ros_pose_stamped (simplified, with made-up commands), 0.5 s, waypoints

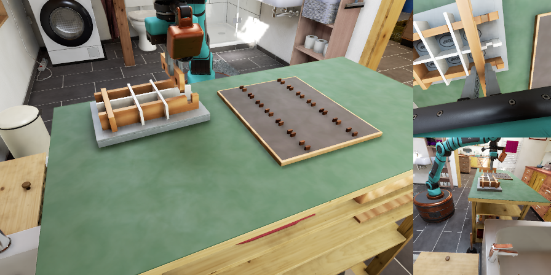R 983 4 990, 1 0 -100, -46 89 0, 11. Base. Camera 1592 115 1253, -79 -4 -62, -5 100 0
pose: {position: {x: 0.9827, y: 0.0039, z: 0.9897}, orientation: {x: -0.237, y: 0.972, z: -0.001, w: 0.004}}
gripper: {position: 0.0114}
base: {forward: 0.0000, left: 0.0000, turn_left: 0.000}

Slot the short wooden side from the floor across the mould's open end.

pose: {position: {x: 0.9793, y: 0.0280, z: 0.9747}, orientation: {x: -0.237, y: 0.972, z: -0.002, w: 0.003}}
gripper: {position: 0.0063}
base: {forward: -0.0001, left: 0.0000, turn_left: 0.000}
